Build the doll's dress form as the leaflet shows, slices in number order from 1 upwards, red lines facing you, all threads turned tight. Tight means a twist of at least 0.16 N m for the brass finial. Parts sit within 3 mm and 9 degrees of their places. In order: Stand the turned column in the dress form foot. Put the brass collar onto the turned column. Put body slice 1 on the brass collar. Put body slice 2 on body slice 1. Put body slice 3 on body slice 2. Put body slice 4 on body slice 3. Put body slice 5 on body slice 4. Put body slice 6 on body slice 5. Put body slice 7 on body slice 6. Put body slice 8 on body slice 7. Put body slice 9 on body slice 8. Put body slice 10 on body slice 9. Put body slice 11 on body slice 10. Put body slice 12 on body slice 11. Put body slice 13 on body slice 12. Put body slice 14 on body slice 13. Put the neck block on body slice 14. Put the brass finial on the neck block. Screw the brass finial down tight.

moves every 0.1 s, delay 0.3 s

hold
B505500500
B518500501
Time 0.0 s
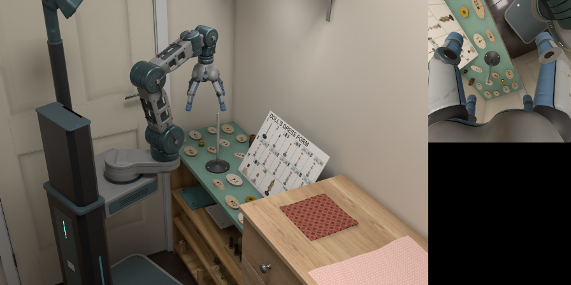C530 R494729723500600500429500570160t500407658i593500658m500593658r407500658e445685675

B531500502
B535500502
B527500502
B513500501
hold
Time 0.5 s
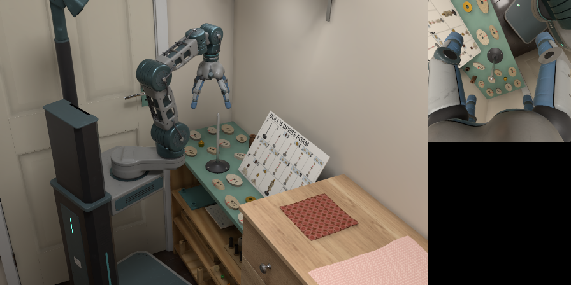C530 R502730732500600500429500570160t500407658i593500658m500593658r407500658e452685683

hold
hold
hold
hold
R505502507t500506500i494500500m500494500r506500500
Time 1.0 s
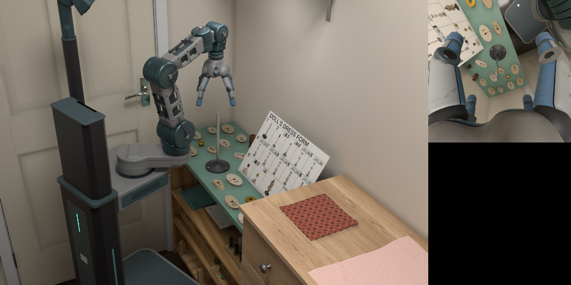C530 R504730734500600500429500570160t500407658i593500658m500593658r407500658e455685685

R511505515500499500500t500512500i488500500m500488500r512500500
R518513524500498500500t500511500i489500500m500489500r511500500
R522520528500496500500t500511499i489500499m500489499r511500499
R524526531500495500500t500511500i489500500m500489500r511500500
R523530532500494500500t500511500i489500500m500489500r511500500
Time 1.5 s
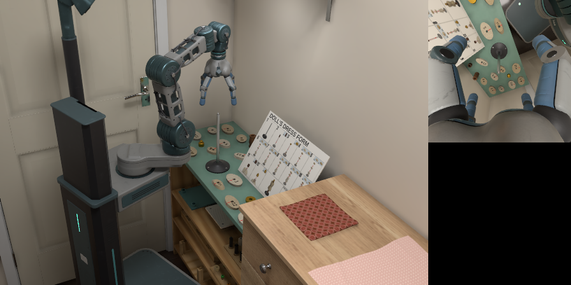C530 R508732739500600500428500569146t500418658i583500658m500583658r417500658e459684690

R523532531501493499500t500512500i488500500m500489500r511500500
R523533530501493499500t500511500i489500500m500489500r511500500
R522534529501493499500t500512500i489500500m500489500r511500500
R521535530501492499500t500512500i489500500m500489500r511500500
R521536528501492499500t500512500i489500500m500489500r511500500
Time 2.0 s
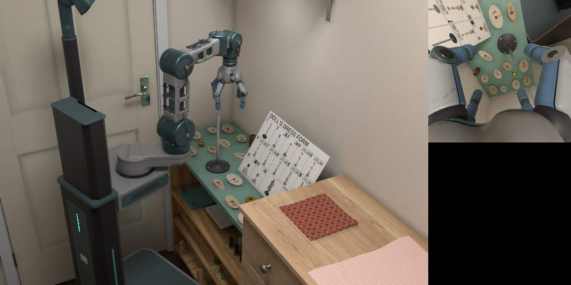C530 R520747755499600499421500561112t500436658i566500658m500567658r433500658e470683704

R521536528501492499500t500512500i488500500m500488500r512500500
R521537528501492499500t500512500i488500500m500488500r512500500
R520538527501492499500t500505500i488500500m500488500r512500500
R519538526500492499500t500506500i494500500m500494500r506500500
R519539525500493499500i494500500m500494500r506500500
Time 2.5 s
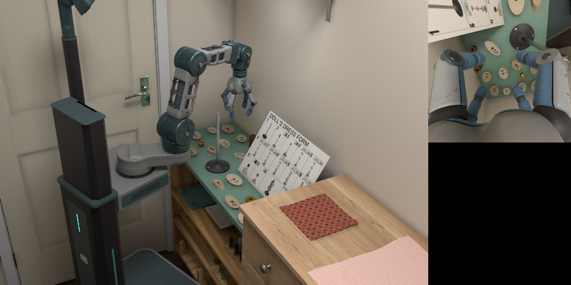C530 R531766770499600500413500549075t500455658i549500658m500550658r450500658e482688719

R519540525501494499500t500504499i494500499m500494499r506500499
R518541523501494499500t500510497i484500495m500484495r516500495
R515540520501495499500t500499500i499500500m500498500r502500500
R512538518501496499500t500497501i503500501
R509531512501497499500m500506502r494500502
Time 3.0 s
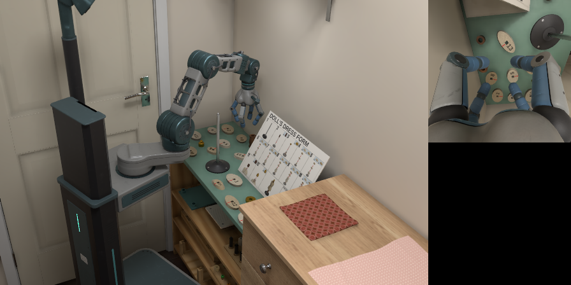C530 R541787783499600499408500538054t500464656i536500657m500537657r463500657e494698734

R505523506
R502512502
hold
hold
R500500500
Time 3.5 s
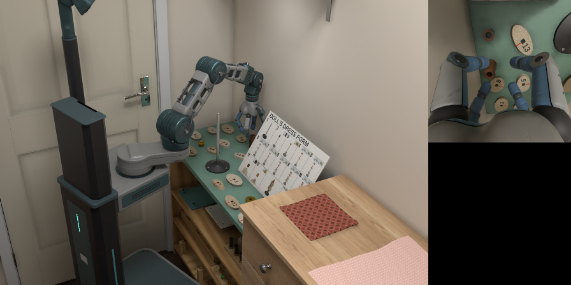C530 R545801788500600500406500534059t500461657i539500657m500539657r461500657e499706741

hold
R498503504
R496507512
R495515515
R497523510
R499524503
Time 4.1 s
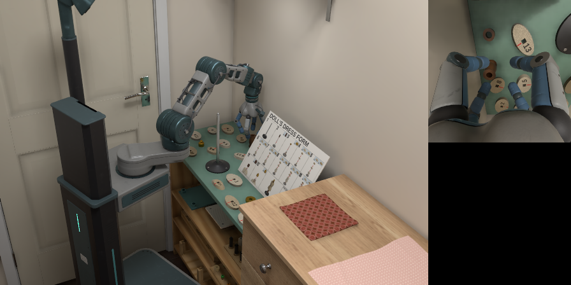C530 R544802789500600500406500534059t500461657i539500657m500539657r461500657e499707742

R500520500
R499513500
hold
R500501500
hold
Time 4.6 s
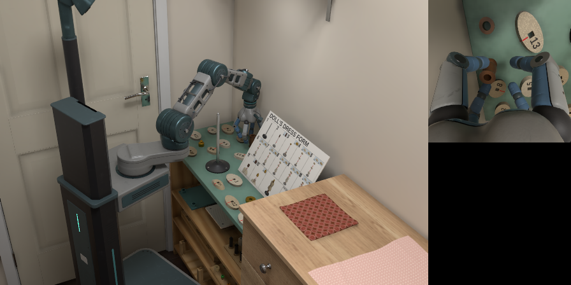C530 R543812793500600500406500534059t500461657i539500657m500539657r461500657e501712747

hold
Rt500512500i488500500m500488500r512500500
R500500500500499500500
Rt500512500i488500500m500488500r512500500
Rt500501499i491500500m500491500r503500499
Rt500505497i496500498m500496498r510500496
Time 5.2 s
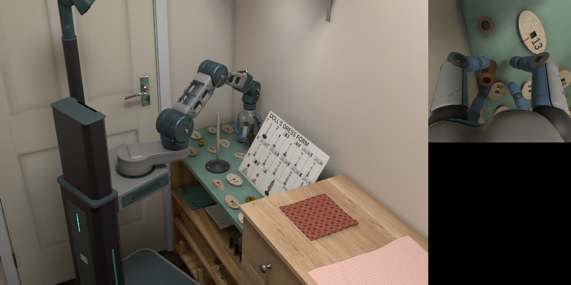C530 R543813793500600500406500534048t500467658i534500658m500534658r466500658e501712747

R500499500t500509495i493500495m500493495r516500493
R500490500t500512495i491500494m500490494r519500492
R499479499500501500500m500492496
R494467494m500496498
R490458489
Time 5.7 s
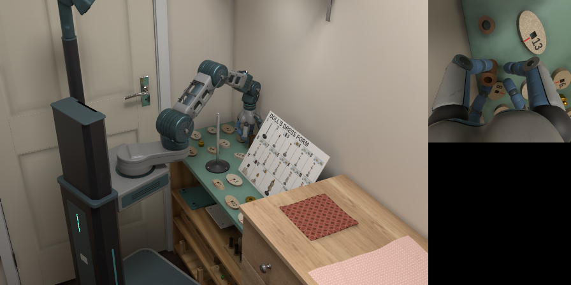C530 R543812793500600500406500533033t500469657i521500654m500521655r467500658e500711746

R484451483
R480447479
R477446475
R476446474e476475464
R475447473
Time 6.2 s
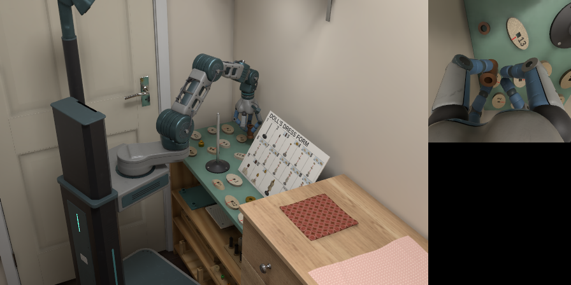C530 R538792788501600501406500534027t500470657i515500651m500515652r467500658e492698736

R474448472499499501500
R472450471
R471451470
R471452469
R470453468
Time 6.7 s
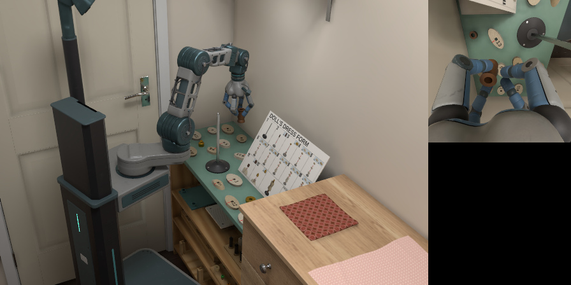C530 R525765774501600501406501534026t500470657i515500651m500515652r467500658e478686717

R468458466
R467463465
R471475469
R478486476
R488495486
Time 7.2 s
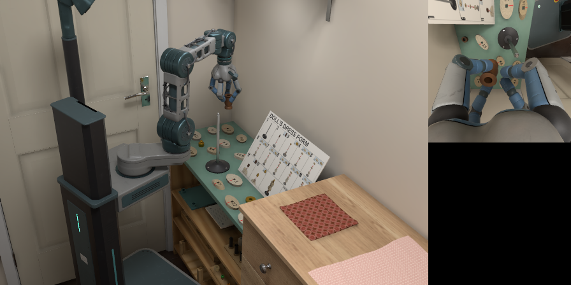C530 R510742758501600501406501533026t500470657i515500651m500515652r467500658e464683698

hold
hold
R500500501
hold
hold
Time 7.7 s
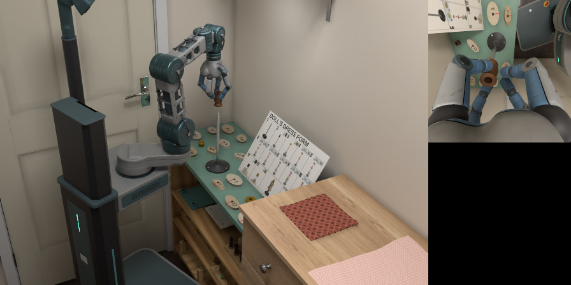C530 R502736749500600500406500533026t500470657i515500651m500515652r467500658e460683691

R500505500
R500510501
R500513501
R500513501
R500513501
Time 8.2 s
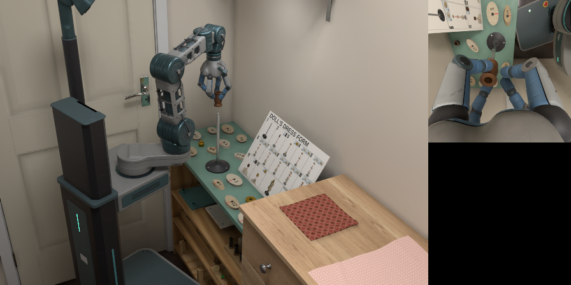C530 R502738749500600500406500533026t500470657i515500651m500515652r467500658e460683691

R500513501
R500513501
R501513500
R501514500
R500517500t500510497r519501492
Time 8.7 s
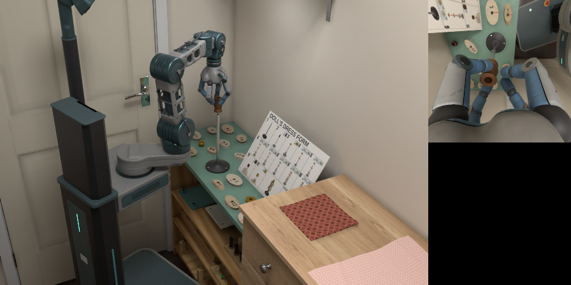C530 R502745750500600500406500533026t500470657i515500651m500515652r467500658e460683691

R500524500
R500531500501500499500
R499536501504500494500
R498537501506500489500
R497536500507499486500
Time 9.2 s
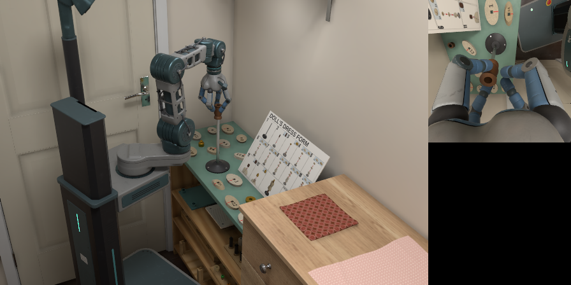C530 R502755750500600500406500533027t500469657i515500651m500515652r468500658e461683691

R498537500507500486500e501503480
R499536499507500486500e508501485
R500536499506500488500r516500493e512498494
R500537500504500493500e513496508
R499537500e512495519
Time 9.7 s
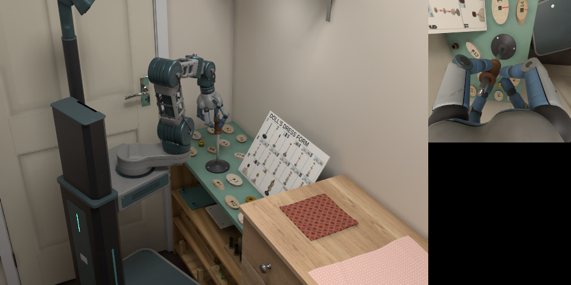C530 R502774750520598509407515534028t500468658i515500651m500515652r469500657e460684683

R500536500e511497526
R500536500e510500529
R500537501e509503531
R500536501e509507529
R500529501e508509523
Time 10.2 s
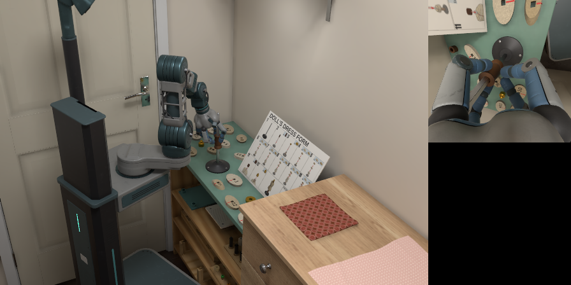C530 R502793750528595513409522535028t500468658i515500651m500515652r469500657e466683693

R500520500e505508516
R500514500500499500500e504507511
R501511500
Rr516499494
R500502500
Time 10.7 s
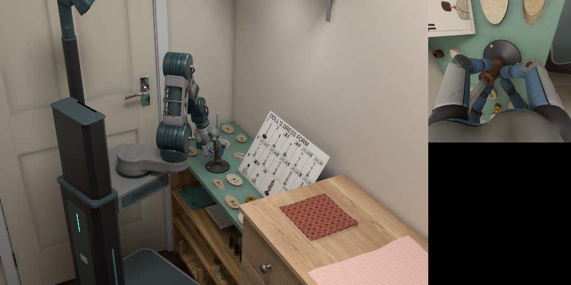C530 R502808750528595514409522535028t500468658i515500651m500515652r469500657e469687705

hold
Rt500512496i500500501r516499495
Rr516499494
Rt500506498i501500500r508499497
Rt500499500i500500499r500500499
Rt500498500i502500500m500502500r498500500
Rt500496500i504500500m500505500r496500500
R499497500t500491500i516500503m500517503r490500501
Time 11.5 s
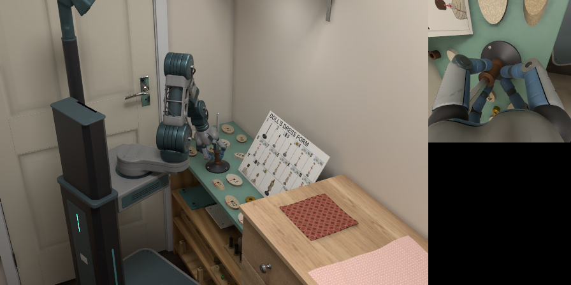C530 R502810750529595514409523534028t500468658i516500652m500515652r468500657e470687706

R497489498t500483499i525500504m500525504r481500500e493499481
R491485491t500489499i524500504m500523504r488500500e489498472
R482486479500500502500t500496500i516500503m500516503r495500500e486496466
R480490467498500506500t500501500i509500502m500509502e486496460
R486492453495500511500e487497455
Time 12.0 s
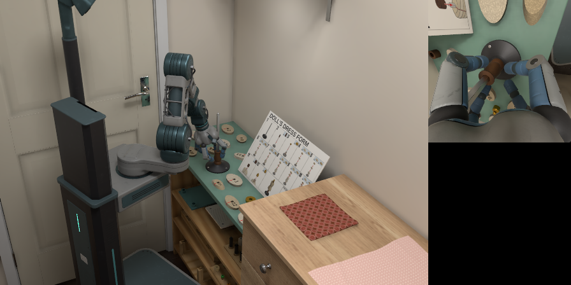C530 R501808749529595514409523534062t500453658i534500655m500534655r454500657e467687700

R498493444494506515500t500501500e492499460
R511495444494517518500e501500471
R521498448496530516500i501500500m500501500
R528500452497540512500
R532502457498545507500
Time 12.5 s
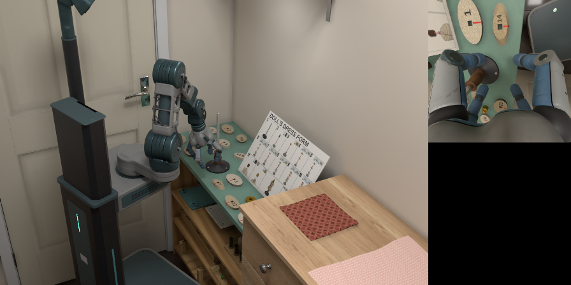C530 R495803728514599507409510539075t500452657i546500657m500546657r452500657e462685680

R533503463499546503500
R536505467500546500500
R538506470500546500500
R540510473500545500500
R541514477499541500500
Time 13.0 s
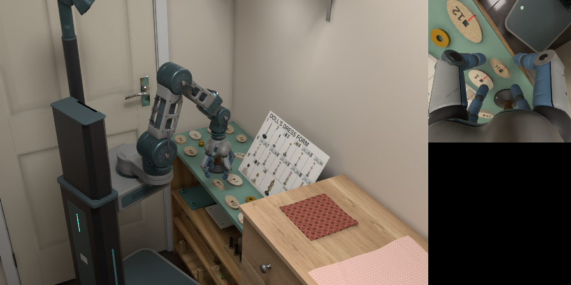C530 R510803705500600500458500591075t500453658i547500657m500547657r452500657e470687675

R536518482499533499500
R525520489500522499500
R513517494500512499500
R505508498
hold
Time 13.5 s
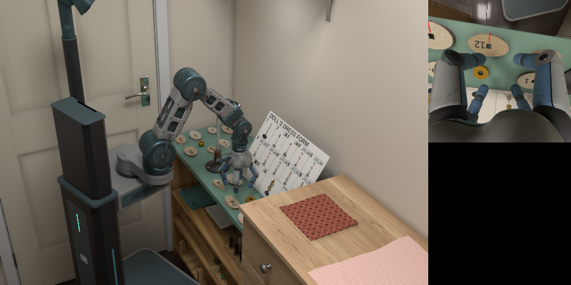C530 R529810693499600500528500596075t500453658i547500657m500547657r452500657e485693675

hold
R500500500
R501501501
R507504504
R512507507
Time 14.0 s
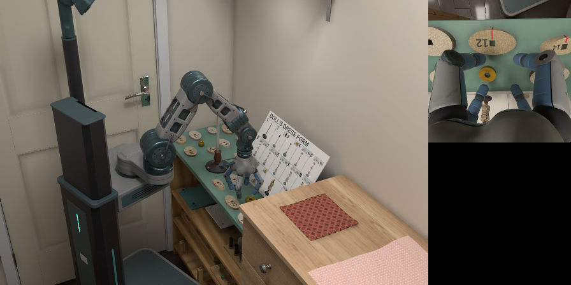C530 R532814692500600500534500594075t500453658i547500657m500547657r452500657e487694676

R512514507
R507519505
R503517501
R501512500
R500506500
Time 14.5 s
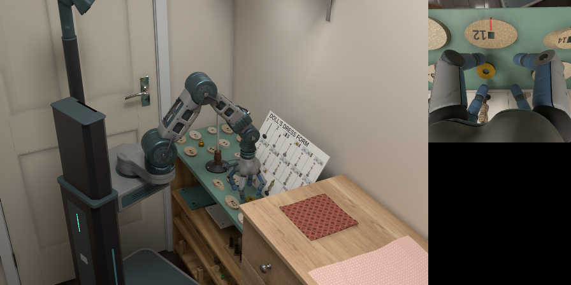C530 R536818694500600500534500594075t500453658i547500657m500547657r452500657e493698679

hold
hold
Rt500512500i488500500m500488500r512500500
hold
R500502501500499500500t500512500i488500500m500488500r512500500
Rt500501500i499500500m500499500r502500500
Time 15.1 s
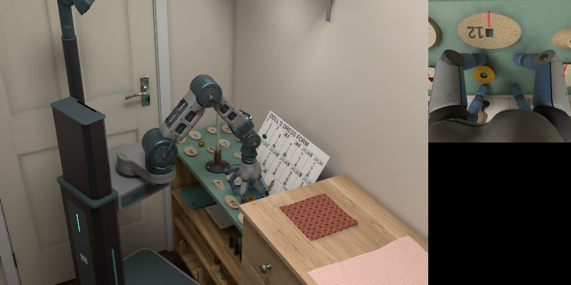C530 R536822694500600500534500594075t500453658i547500657m500547657r453500657e494700679

Rt500505498i495500498m500496498r509500497
R500501501t500510496i489500495m500489495r516500494
R499493501t500513495i485500494m500485494r520500493
R498482502501501500500e487493494
R496469507i495500498m500495498
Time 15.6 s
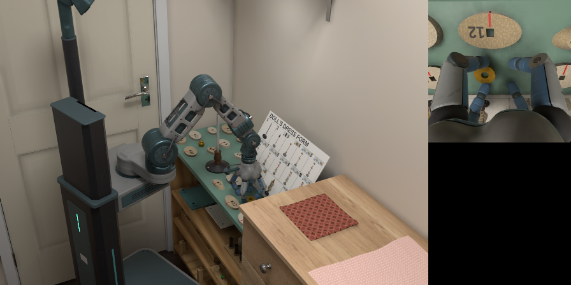C530 R536822694500600499534501594054t500461658i534500657m500534656r460500658e494700680

R493461513500500500500m500499500
R489455523
R486452529
R483450533
R483451534
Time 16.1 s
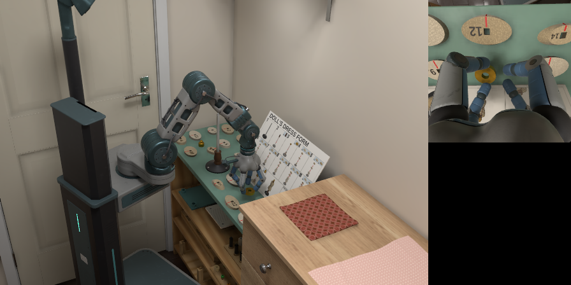C530 R534809698501600500534500594040t500463657i522500652m500522652r461500657e484692678

R482453535
R482453536
R481454538
R481455539
R481456539500499501500
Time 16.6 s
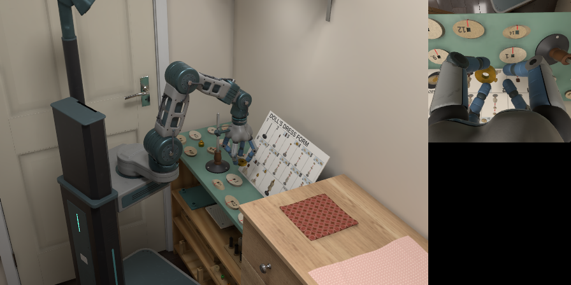C530 R525783715501600500534500594040t500463657i522500652m500522652r461500657e471685679

R480456540
R479458541
R479460543
R478464544
R478469544
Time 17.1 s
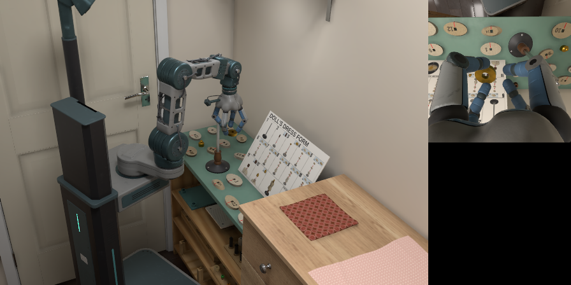C530 R515760735501600500533500594040t500463657i522500652m500522652r461500657e467684683

R481479538
R486489528
R493496515t500510497r519501493
R498498505r519501493
Rr519501493
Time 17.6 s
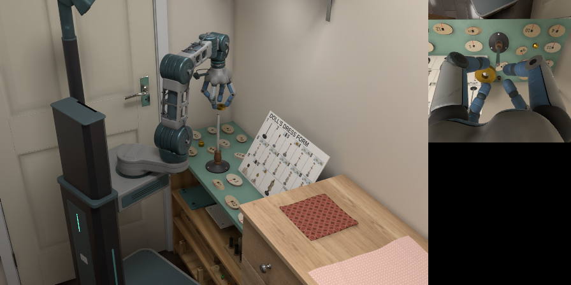C530 R505745756500600500533500594040t500463657i522500652m500522652r461500657e469684694

Rr519501493
Rr519502493
R500503500r519502493
R500508500r519502493
R499512500499500499500r519502493
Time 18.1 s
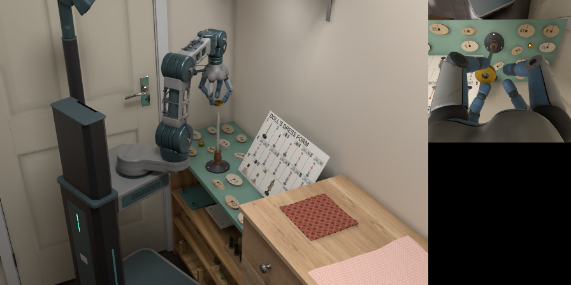C530 R503744758500600500533500594040t500462657i522500652m500522652r461500657e470684695

R500512500499500498500r519502493
R499512499499500498500r519502494
R500513499499500498500r519502494
R500514499r519502493
R500514501r519502493
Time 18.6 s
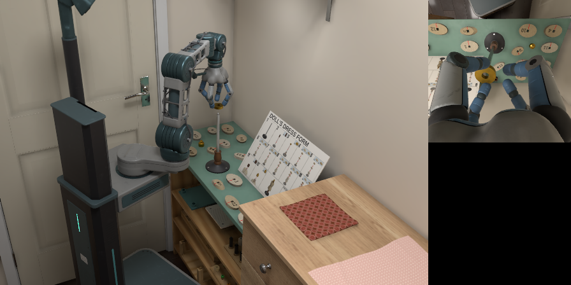C530 R504749758502600499533500594040t500462657i522500652m500522652r461500657e469684695

R500514500r519502493
R500514499r519502493
R500517500499500499500r519502493
R499522500496500498500r519502493e503505509
R500525501494500497500r519502494
